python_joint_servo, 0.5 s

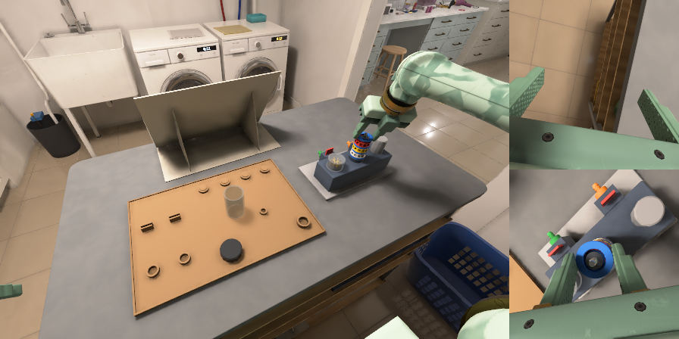R joints 55 82 -43 97 102 -90 71, 498 -532 161, 34 -8 -94, -49 -86 -11, 41. L joints 28 67 -26 121 80 -92 67, 476 363 80, 42 0 -91, 0 -100 0, 110. Torso joints 287. Base. Head -25 44. Camera 161 -35 527, 65 -30 -70, -42 -91 0
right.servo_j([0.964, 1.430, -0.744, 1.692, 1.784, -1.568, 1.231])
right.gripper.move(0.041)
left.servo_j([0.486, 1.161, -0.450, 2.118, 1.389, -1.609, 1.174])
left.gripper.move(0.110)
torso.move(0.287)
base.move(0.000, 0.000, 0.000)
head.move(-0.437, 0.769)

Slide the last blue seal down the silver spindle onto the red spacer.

right.servo_j([0.960, 1.431, -0.745, 1.692, 1.780, -1.558, 1.229])
right.gripper.move(0.033)
left.servo_j([0.488, 1.160, -0.450, 2.118, 1.390, -1.611, 1.176])
